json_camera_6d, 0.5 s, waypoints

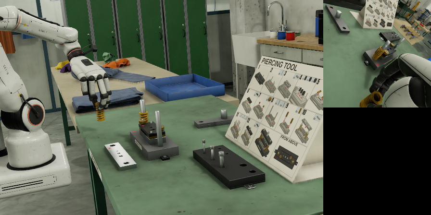R -241 -13 1614, 10 97 23, 67 11 -73, 22, tips 22 44 176, 33 88 178, 9 87 178, -14 58 85, -30 58 77. Base. Camera 469, -9 -97 -24
{"arm": {"position": [-0.241, -0.013, 1.614], "rotation": [0.734, -0.228, 0.639, 0.671, 0.105, -0.734], "gripper": 0.022, "thumb": [0.022, 0.044, 0.176], "index": [0.033, 0.088, 0.178], "middle": [0.009, 0.087, 0.178], "ring": [-0.014, 0.058, 0.085], "little": [-0.030, 0.058, 0.077]}, "base": [0.000, 0.000, 0.000]}

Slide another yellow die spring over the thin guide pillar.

{"arm": {"position": [-0.167, -0.068, 1.537], "rotation": [0.705, -0.235, 0.669, 0.701, 0.089, -0.708], "gripper": 0.007, "thumb": [0.023, 0.059, 0.172], "index": [0.032, 0.082, 0.176], "middle": [0.008, 0.079, 0.175], "ring": [-0.014, 0.061, 0.080], "little": [-0.030, 0.059, 0.073]}, "base": [0.000, 0.000, 0.000]}
